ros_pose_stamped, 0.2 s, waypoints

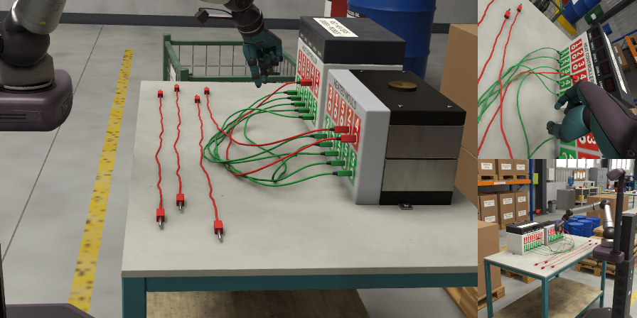R 604 -22 168, 18 -12 -98, 45 89 -3, 14, tips 15 26 124, 15 67 125, 6 44 74, -10 40 66, -21 39 60. Base. Camera 357 -1601 574, 12 93 -36, 99 -11 5
pose: {position: {x: 0.6039, y: -0.0224, z: 0.1683}, orientation: {x: 0.226, y: 0.968, z: -0.040, w: 0.102}}
gripper: {position: 0.0143}
thumb: {thumb_x: 0.0154, thumb_y: 0.0261, thumb_z: 0.1241}
index: {index_x: 0.0148, index_y: 0.0674, index_z: 0.1251}
middle: {middle_x: 0.0063, middle_y: 0.0435, middle_z: 0.0741}
ring: {ring_x: -0.0098, ring_y: 0.0400, ring_z: 0.0660}
little: {little_x: -0.0213, little_y: 0.0389, little_z: 0.0596}
base: {forward: 0.0000, left: 0.0000, turn_left: 0.000}

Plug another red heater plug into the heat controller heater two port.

pose: {position: {x: 0.5719, y: 0.1422, z: 0.1483}, orientation: {x: 0.405, y: 0.914, z: 0.016, w: -0.017}}
thumb: {thumb_x: 0.0152, thumb_y: 0.0261, thumb_z: 0.1241}
index: {index_x: 0.0146, index_y: 0.0668, index_z: 0.1250}
middle: {middle_x: 0.0062, middle_y: 0.0439, middle_z: 0.0743}
ring: {ring_x: -0.0099, ring_y: 0.0403, ring_z: 0.0652}
little: {little_x: -0.0214, little_y: 0.0388, little_z: 0.0600}
base: {forward: -0.0004, left: 0.0001, turn_left: 0.000}
